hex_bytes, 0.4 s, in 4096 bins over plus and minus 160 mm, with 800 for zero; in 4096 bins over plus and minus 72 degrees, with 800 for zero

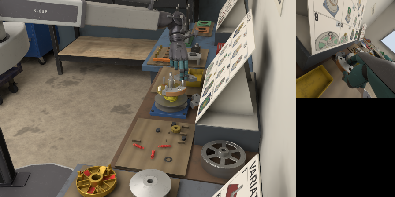R 125 586 1219, 2 100 -9, 2 -9 -100, 31, tips 16 51 115, 21 98 120, 4 97 123, -8 27 81, -16 28 72. Base. Camera 660, -2 50 87, 100 4 0

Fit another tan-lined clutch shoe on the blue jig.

8087FB7E5800800800D22800800800800800800800800800800800800800800800800800800
